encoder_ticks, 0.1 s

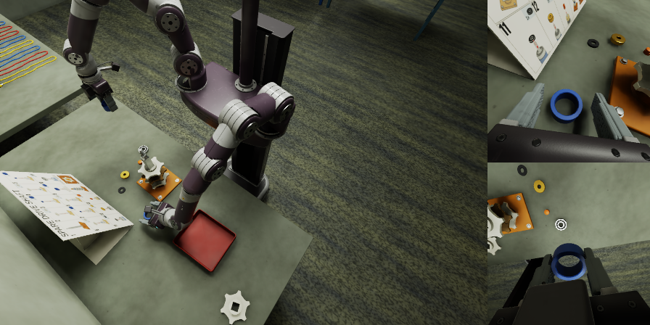R joints 38 11 22 111 1 37 -37, 325 -395 315, 0 1 -100, -3 -100 -1, 47. L joints -12 78 42 33 -85 -48 -147, 528 -77 37, 20 -80 -56, -97 -24 -1, 72. Torso joints 801. Base. Camera 585 408 1001, -45 -27 -85, -57 82 4
2483,2170,2296,3308,2056,2466,1625,47,1916,2932,2525,2427,1077,1497,374,72,801,0,0,2048

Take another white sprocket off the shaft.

2483,2170,2296,3308,2056,2466,1625,37,1918,2795,2598,2506,1073,1488,355,72,801,0,0,2048
